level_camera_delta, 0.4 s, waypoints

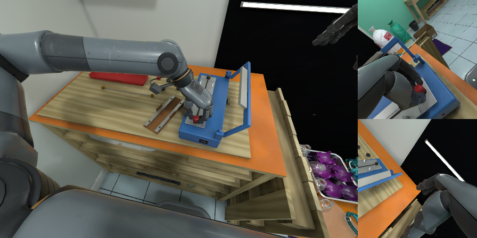R 389 161 330, 0 100 0, -7 0 100, 96, tips 17 -13 122, 29 106 123, 6 107 125, -18 107 121. L 60 376 290, 0 100 0, -92 0 39, 14, tips 17 -30 123, 25 -61 124, 6 -59 125, -13 -41 66. Base. Camera 481, 0 80 60, 100 0 0

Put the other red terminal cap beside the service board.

R500500500t500500500i500500500m500500500r500500500 L499493500500500500486t506459479i498521491m500521488r500500495 B500500500
